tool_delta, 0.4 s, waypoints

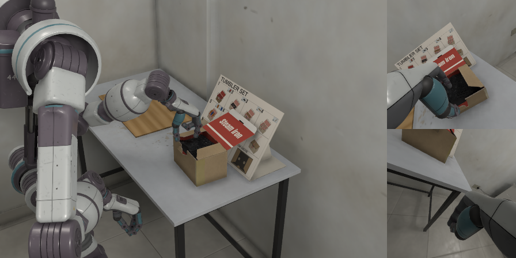R -251 1243 1356, 1 100 0, 100 -1 8, 0, tips 16 56 148, 26 63 154, 4 63 153. L -41 1017 1632, -6 100 -4, -88 -7 -46, 36, tips 21 -20 155, 22 -99 157, 8 -54 106. Base. Camera 1926, -1 52 86, 100 1 0

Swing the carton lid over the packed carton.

R500500500t506520489i505484493m501492496 L500500500502500500583t501534497i512470497m501426549 B500500500
